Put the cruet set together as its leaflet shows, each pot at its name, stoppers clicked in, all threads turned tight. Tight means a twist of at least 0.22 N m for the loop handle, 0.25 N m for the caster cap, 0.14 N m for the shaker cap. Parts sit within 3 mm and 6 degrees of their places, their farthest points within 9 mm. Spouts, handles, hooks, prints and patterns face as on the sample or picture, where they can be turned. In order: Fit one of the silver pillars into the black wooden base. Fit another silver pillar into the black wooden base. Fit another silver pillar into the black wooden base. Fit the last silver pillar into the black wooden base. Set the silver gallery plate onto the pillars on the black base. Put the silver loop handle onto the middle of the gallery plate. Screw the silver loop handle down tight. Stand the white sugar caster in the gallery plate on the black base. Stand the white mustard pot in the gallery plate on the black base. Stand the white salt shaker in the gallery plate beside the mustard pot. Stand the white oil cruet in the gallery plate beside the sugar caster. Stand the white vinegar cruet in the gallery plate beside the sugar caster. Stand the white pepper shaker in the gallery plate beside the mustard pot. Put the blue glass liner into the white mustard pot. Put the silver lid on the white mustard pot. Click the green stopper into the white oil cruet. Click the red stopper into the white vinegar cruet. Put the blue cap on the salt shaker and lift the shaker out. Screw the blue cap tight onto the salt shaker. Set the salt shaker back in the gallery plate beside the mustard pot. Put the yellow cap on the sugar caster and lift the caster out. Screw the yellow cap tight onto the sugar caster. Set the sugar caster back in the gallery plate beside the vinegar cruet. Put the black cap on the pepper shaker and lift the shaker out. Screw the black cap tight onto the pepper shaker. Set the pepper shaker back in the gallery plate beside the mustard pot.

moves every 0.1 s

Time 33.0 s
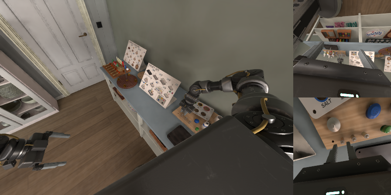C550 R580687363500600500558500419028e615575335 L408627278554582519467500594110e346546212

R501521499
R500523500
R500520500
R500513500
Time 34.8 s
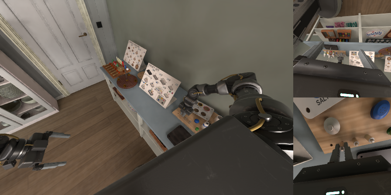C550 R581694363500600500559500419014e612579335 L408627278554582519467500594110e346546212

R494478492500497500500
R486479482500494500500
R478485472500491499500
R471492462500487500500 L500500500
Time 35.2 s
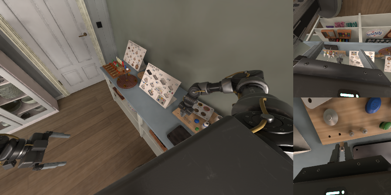C550 R576687357500600501564500423014e615576334 L408627278554582519467500594110e345546212

R467496457499485500500
R465498454499485500500e488508507
R464498454500485500500e483510510
R466498455500485500500e480512511
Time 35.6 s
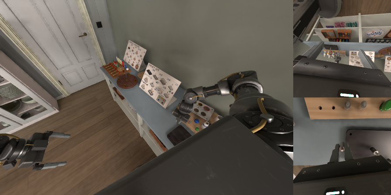C550 R564686341501600500577500436014e611578337 L408627278554582519467500594110e346546213

R467498456499485500500
R470498461499486500500
R475499467500489500500
R481503475500492500500
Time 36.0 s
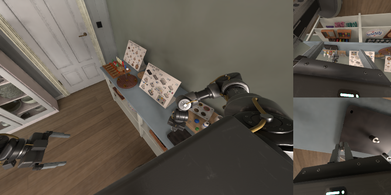C550 R551685324501600500589500454014e602585341 L408627278554582519467500594110e346546213

R486508482500494500500
R492512489499496500500
R496512495
R500508499
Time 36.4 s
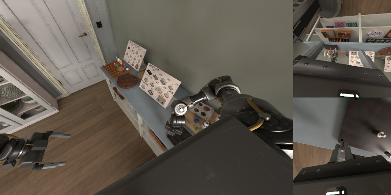C550 R547688319501600500591499459014e597590341 L408627278554582519467500594110e346546212

hold
hold
hold
hold
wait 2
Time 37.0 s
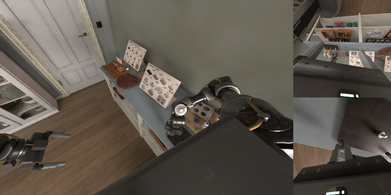C550 R547689319501600500591499459014e597590341 L408627278554582519467500594110e346546212

R499504500
R499509500501500501500
R499512499
R499513499
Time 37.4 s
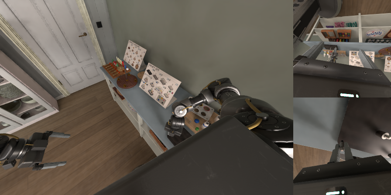C550 R546693318500600500591500459014e597592340 L408627278554582519467500594110e346546212

R499512500
R500509500
R500507500
R500506500
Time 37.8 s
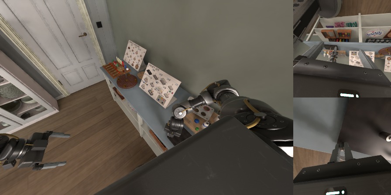C550 R546697319500600501591500459014e597594339 L408627278554582519467500594110e346546212

hold
hold
R500501500500500500514
hold
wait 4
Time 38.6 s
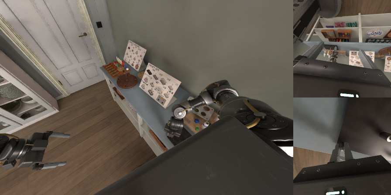C550 R546697319500600500591500459014e596594339 L408627278554582519467500594110e346546213

hold
R500501500
R500499500
R500494500
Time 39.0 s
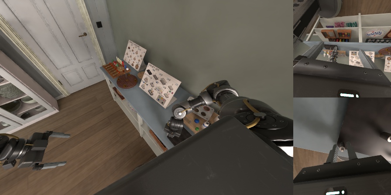C550 R546697319500600500591500459028e596594339 L408627278554582519467500594110e346546212

R500487500
R500481500
R501476500500501500500e500485507
R504473504501504500500
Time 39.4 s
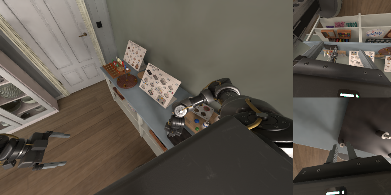C550 R546691319500600501591501459028e597591340 L408627278554582519467500594110e346546212

R510473509501509499500
R520481518502517498500
R529489526503524497500
R535496532504530496500
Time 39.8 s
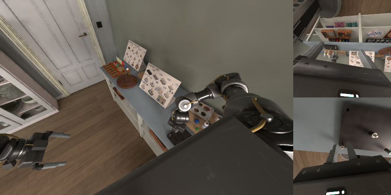C550 R552683323502600503583500445028e604583340 L408627278554582519467500594110e346546213

R538498534504532496500
R539499535504533495500
R539499535504533495500
R538499534503533494500
